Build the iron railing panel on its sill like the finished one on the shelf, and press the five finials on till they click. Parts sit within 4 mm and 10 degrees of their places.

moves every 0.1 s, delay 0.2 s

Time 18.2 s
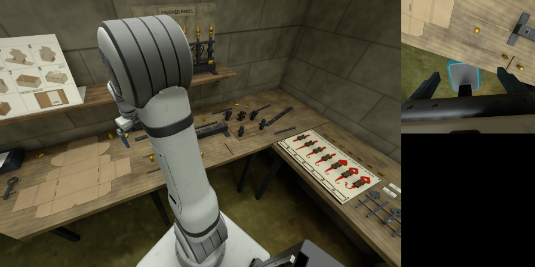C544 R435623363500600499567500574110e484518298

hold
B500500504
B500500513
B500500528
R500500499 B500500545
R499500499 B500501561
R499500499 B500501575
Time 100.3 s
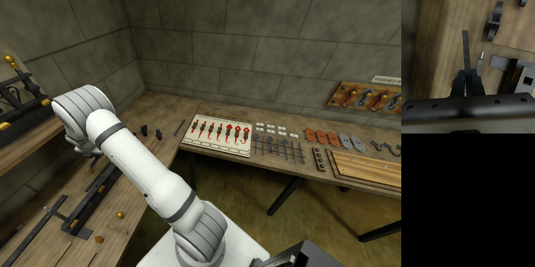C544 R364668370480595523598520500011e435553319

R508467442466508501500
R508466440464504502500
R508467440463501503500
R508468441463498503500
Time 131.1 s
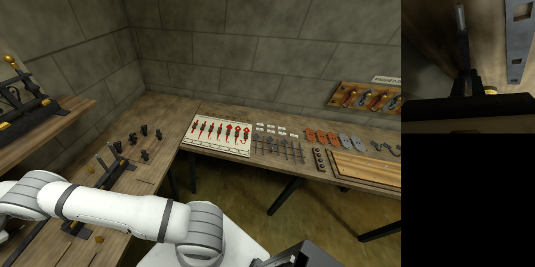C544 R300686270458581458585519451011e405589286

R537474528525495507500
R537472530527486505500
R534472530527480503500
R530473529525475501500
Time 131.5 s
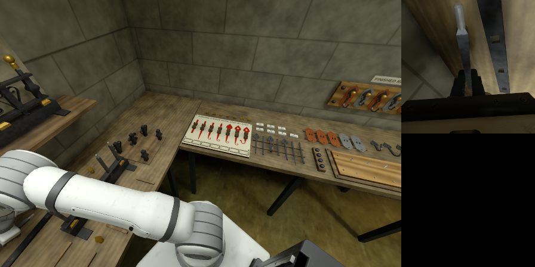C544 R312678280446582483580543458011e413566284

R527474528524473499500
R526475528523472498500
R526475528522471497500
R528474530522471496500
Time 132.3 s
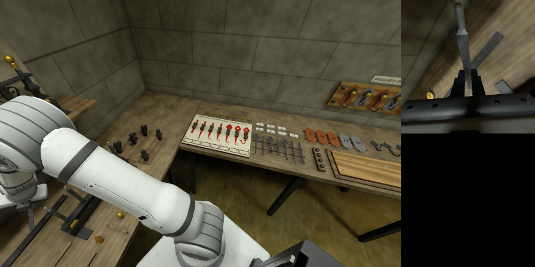C544 R337655305452588502574539555011e434541290

R546483540517491504500
R548485535517492509500
R547486528518489513500
R544489520518486515500
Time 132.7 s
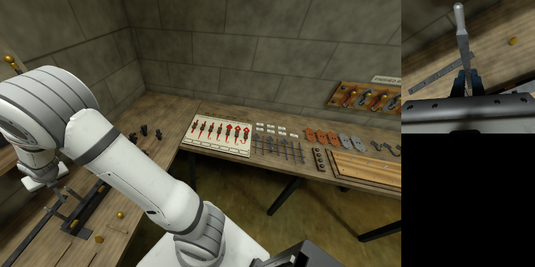C544 R352647320451586514558520579011e448531292

R539494513517485514500
R530499507513488511500
R521504503509491509500
R512508502505495506500
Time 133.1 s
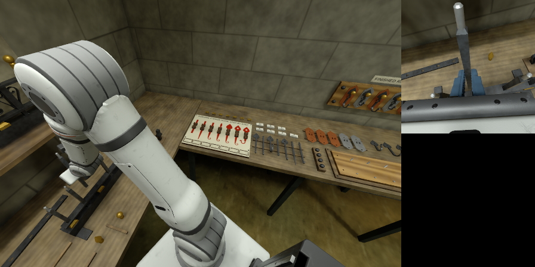C544 R373642331430567524537506593011e461524295

R505509501
R502505500
R501501500500500500500
hold
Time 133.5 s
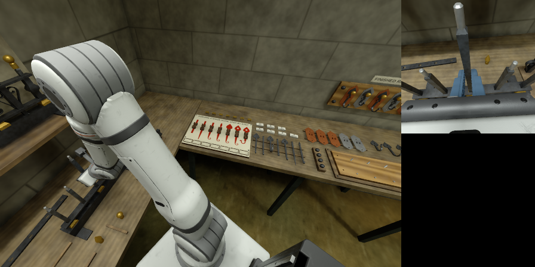C544 R380645332422558523529501596011e460526299

hold
hold
hold
R501504499
R502508499
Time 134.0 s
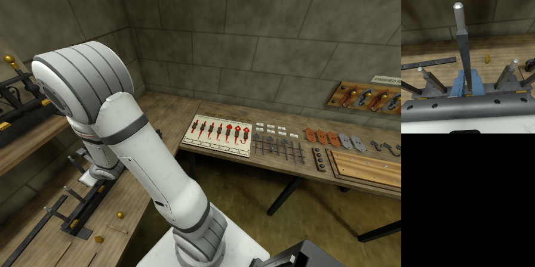C544 R380645333422558523529501596011e460526299

R501509499501499501500
R501507499
R500507500500500500500
R500508500
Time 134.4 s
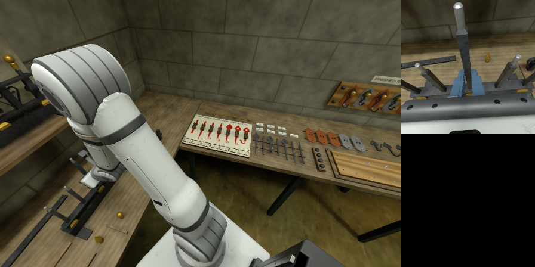C544 R380648332422558523528500596011e457527301

R500511500
R500513500
R500514500
R501514499
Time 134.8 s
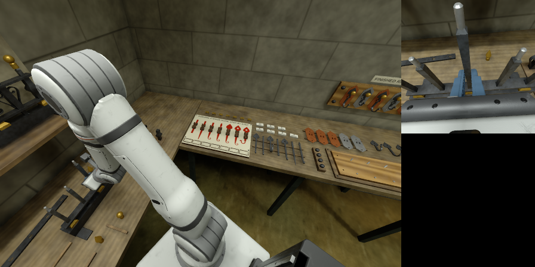C544 R380652332422558523528500596011e454530303

R501514499
R500515500
R500516500
R500515500
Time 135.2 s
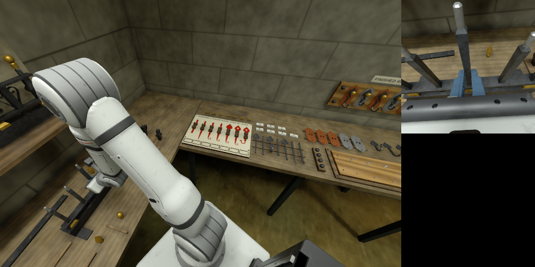C544 R380657332422558523528500596012e449534306

R501513499
R501510499
R501505499
R501503499
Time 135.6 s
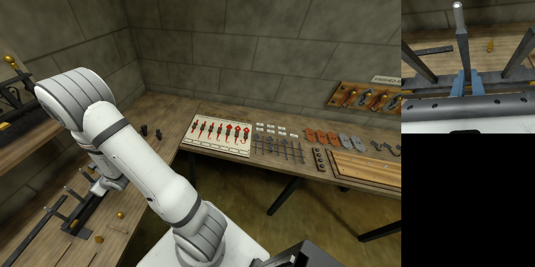C544 R380664332422558523528500596011e443539309

hold
hold
R500500500500500500500
hold
hold
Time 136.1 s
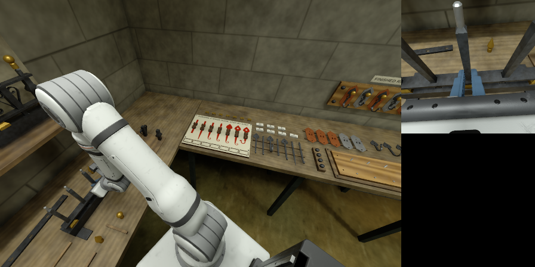C544 R380666332421557523528500596011e442541310

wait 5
R500500500500500500515
hold
hold
hold
hold
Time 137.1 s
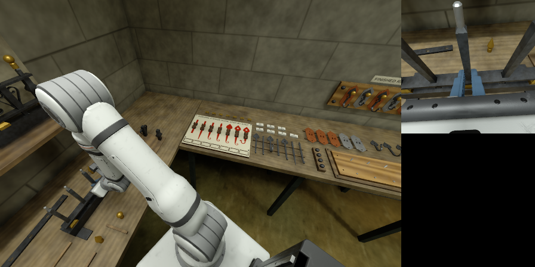C544 R380666332421557523528500596014e442540310

hold
R501499499
R506499498
R512499496499500499500
R520496496
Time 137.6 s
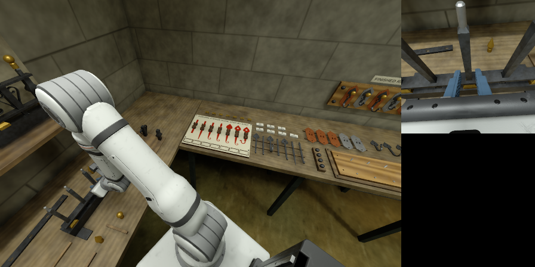C544 R381666332421557523528500596026e442540310

R526494498501500498517
R527494512503502493500
R525496527505503488500
R524498543506504482500
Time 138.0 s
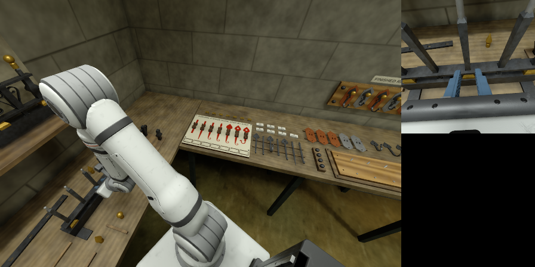C544 R387665331422558523528500596026e446537310

R525498554505505479500
R525497560503506478500
R526497561501506477500
R525497561498506478500
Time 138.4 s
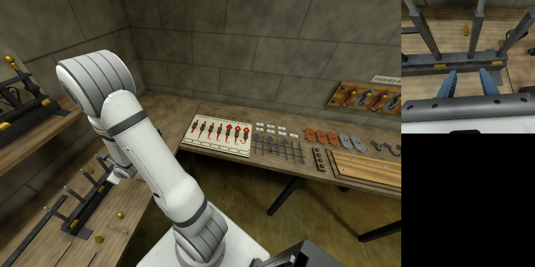C544 R398663344436571531531487594043e457531311

R524496558496506481500
R521496549495505486500
R517495539495504490500
R515495535494503492500
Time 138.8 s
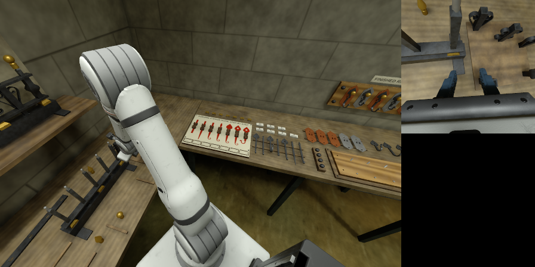C544 R408662370464587535533477592043e463531317

R518496540493502490500
R521496549491502489500
R524496555489501489500
R525495556488499490500
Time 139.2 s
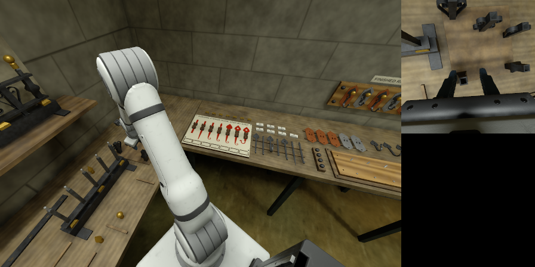C544 R415660387479594528534480592043e465535324

R524496551489498492500
R521498545490497494500
R517503537492497496500
R513507528494498497500
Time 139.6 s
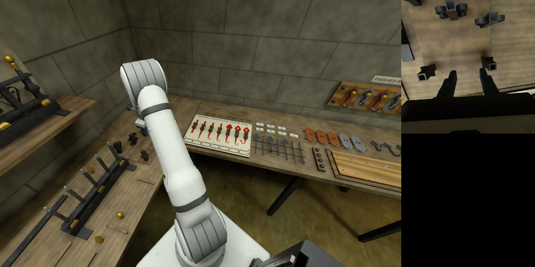C544 R426658413495599510531492595043e466546340

R508510516497498498500
R503512506
R500509501500500500500
R500504500
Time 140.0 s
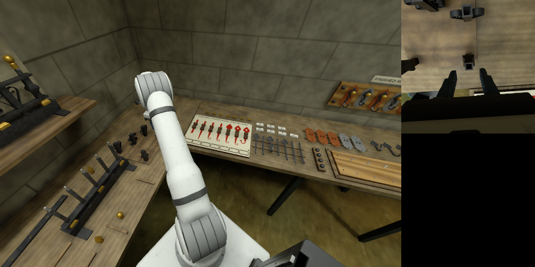C544 R432661425500600500527500596043e467558350

hold
hold
R499500500
R499506499500501500500
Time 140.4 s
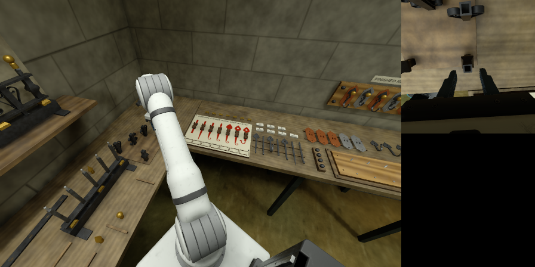C544 R432664425500600500527500596043e467559351

R499512499
R499518499
R499521500500500500483
R500518500
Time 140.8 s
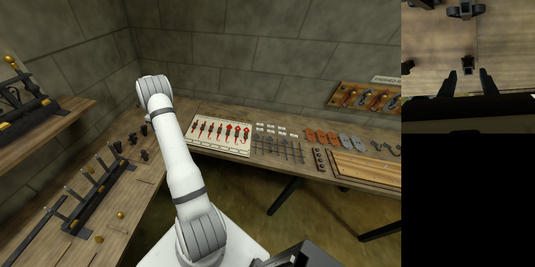C544 R432667425500600500528500596043e466560352

R500512500
R501505500
hold
R500500500
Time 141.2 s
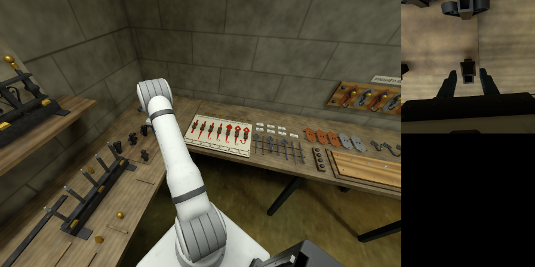C544 R432674425500600500528500596043e465564354

R500500500500500500466
hold
hold
hold
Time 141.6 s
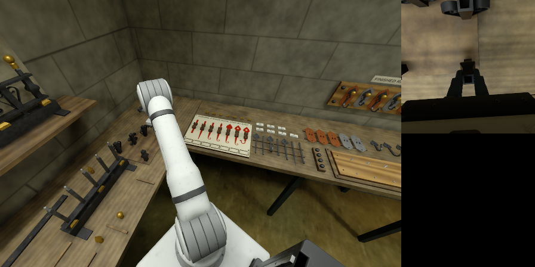C544 R432674425500600500528500596019e465564354

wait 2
R500494500
R500487499
R498478497
R496471494
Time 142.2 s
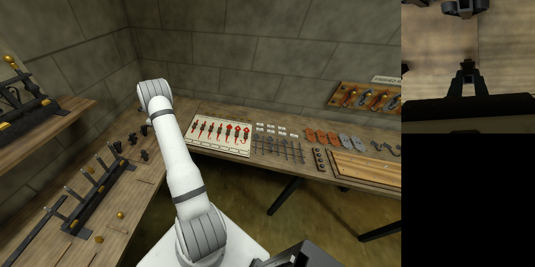C544 R432673425500600500528500596019e465564354

R490466487499501500500
R483464478498501499500
R476460470
R472458465499500499500
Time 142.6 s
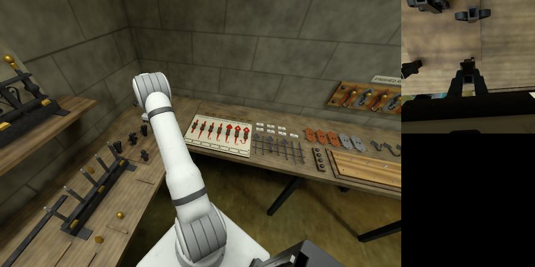C544 R429661421500600499529501596019e465557349

R471457462
R471458461
R470458460
R470459460500500499500
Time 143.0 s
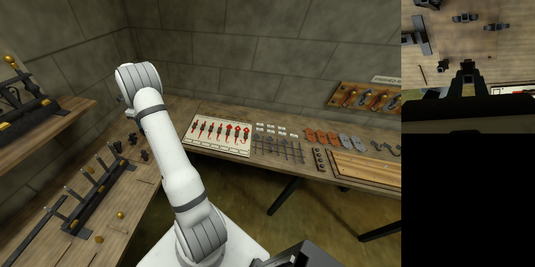C544 R417643406502600498529501596019e462546338

R470460460
R469461459501500501500
R470464459
R472469460501499501500
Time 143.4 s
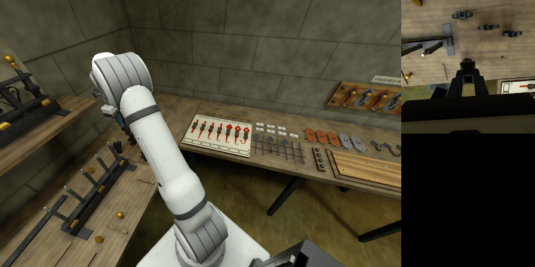C544 R404626389502600499529501596019e461537324

R476480467500499501500
R481492474
R489502485499500501500
R495506493
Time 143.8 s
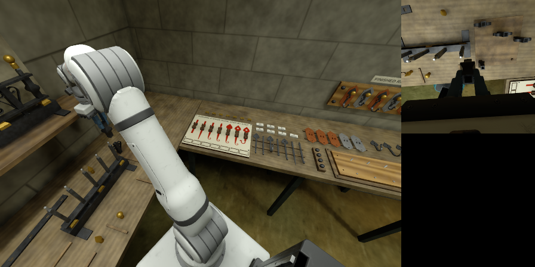C544 R393615373501600500528500596019e460531314

R499505498
hold
hold
hold
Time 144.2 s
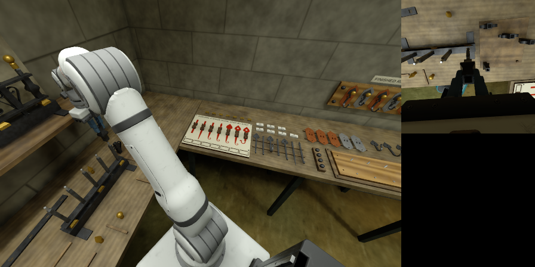C544 R390617370500600499528501596019e458531312

R500503500
R499506500
R499507500
R500506500501500501500
R501507500
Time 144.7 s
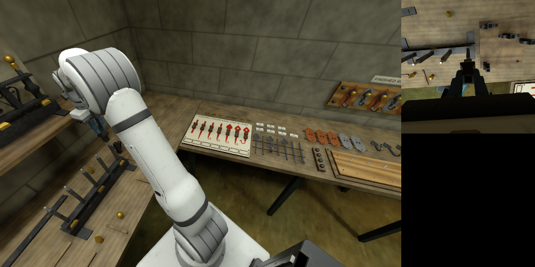C544 R390618370500600499528501596019e458531312

R501508500500500500500
R500511500
R500513500
R500514500
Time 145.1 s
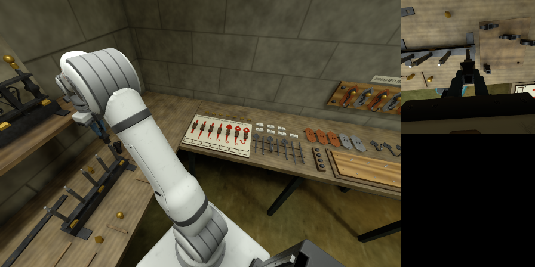C544 R390621370499600500528500596019e457532313

R500514500
R500518500
R500522499
R500525499
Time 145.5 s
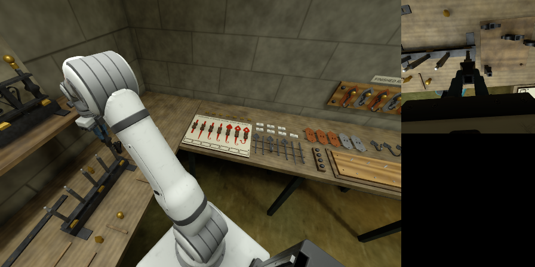C544 R390628370500600500528500596019e456533314

R500525500
R500525500
R500525500
R500523500
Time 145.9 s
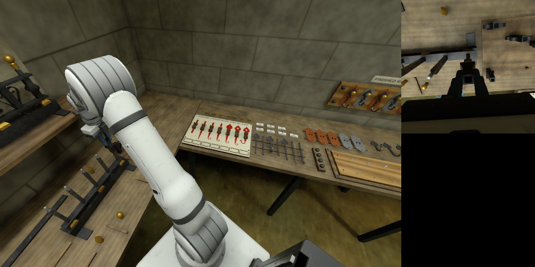C544 R390638370500600500528500596019e453536316

R501522500
R500518500
R500515499
R500510499
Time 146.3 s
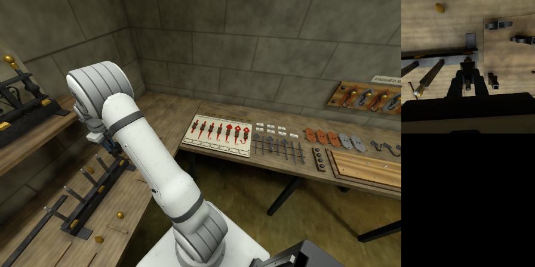C544 R390650370500600500528500596019e450540319

R501506500
R501503500
hold
hold
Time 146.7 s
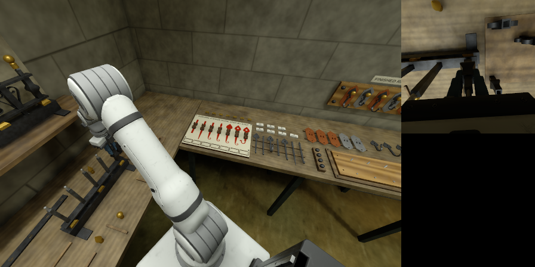C544 R390655370500600500528500596019e448542321

R500500500500500500512
hold
hold
hold
R500498500
